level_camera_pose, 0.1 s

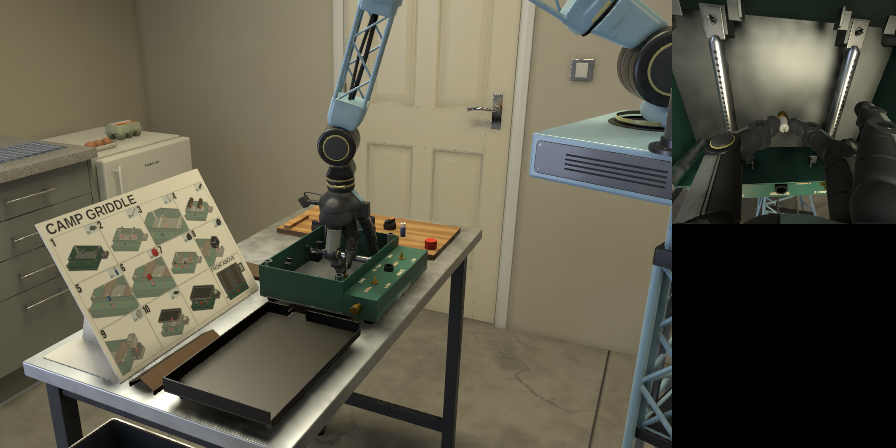R 15 552 1323, 4 100 6, 45 -7 89, 7, tips 0 -16 175, 30 100 174, 0 14 177, -30 95 176. Base. Camera 611, 0 33 94, 100 1 0
R504638581504600506545493589007t500500500i500500500m500500500r500500500 B500500500

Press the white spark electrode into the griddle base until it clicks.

R504640581504600506545493589000t500526487i500500499m500461477r500502499
